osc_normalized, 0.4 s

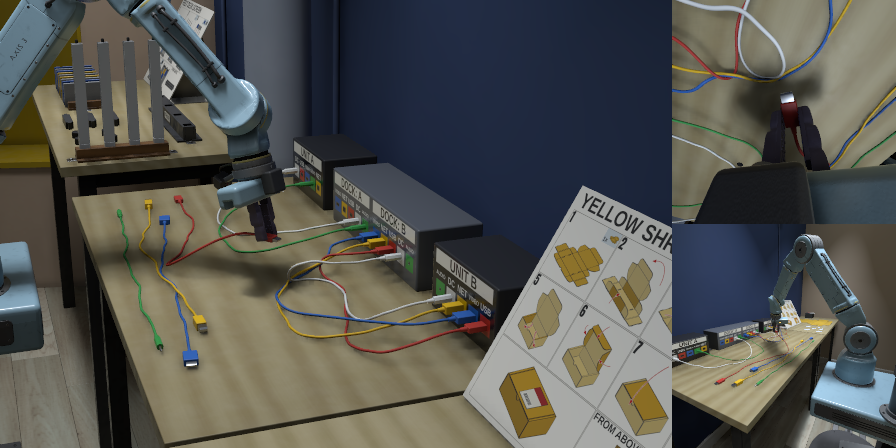R 538 -175 91, 16 -22 -96, -80 -60 0, 15. Base. Camera 125 -1620 608, 32 89 -32, 94 -34 0

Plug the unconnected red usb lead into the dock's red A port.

[0.299, 0.403, 0.000, -0.003, 0.005, 0.443, 0.99, 0.000, 0.000, 0.000]
